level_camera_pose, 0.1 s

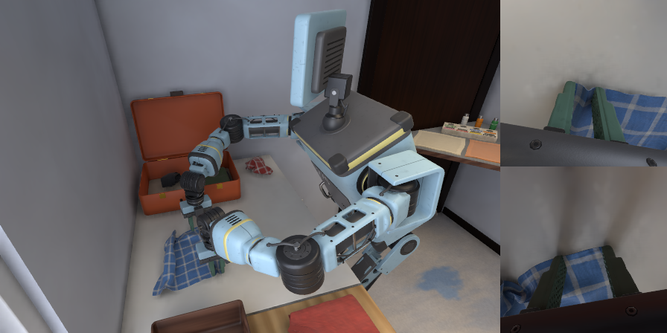R -231 760 853, -2 100 -1, 89 2 45, 42. L -134 760 633, -2 100 -1, -93 -2 -37, 20. Base. Camera 773, -2 50 86, 100 3 0
R442690463498600499589502545042 L467690408498600499407498463020 B500500500

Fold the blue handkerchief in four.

R442691463498600499589502545042 L466691408498600499407498463020
